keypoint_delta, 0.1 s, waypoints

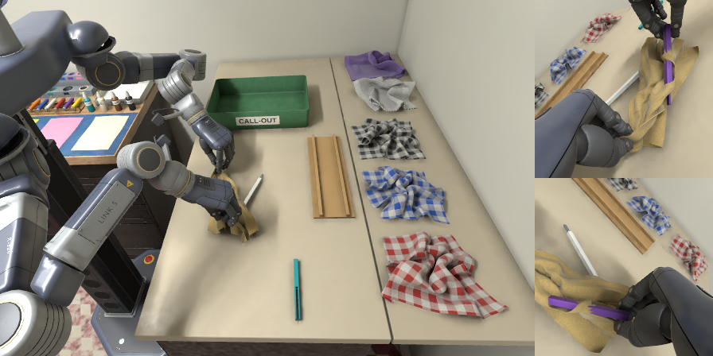R -148 585 491, 0 100 1, 98 0 20, 0, tips 12 40 124, 20 52 124, 4 55 126, -13 65 121, -27 67 109. L -176 607 679, 1 99 -12, -84 7 53, 0, tips 14 -44 123, 22 -52 126, 2 -49 127, -12 -47 121, -28 -49 109. Base. Camera 641, -5 70 72, 100 7 0

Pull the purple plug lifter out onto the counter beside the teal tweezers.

R499500500502500500502500500t500499500i500499499m500500500r500500500l500500500 L500501500t507466480i497524488m503514492r500499500l500499500 B500500500
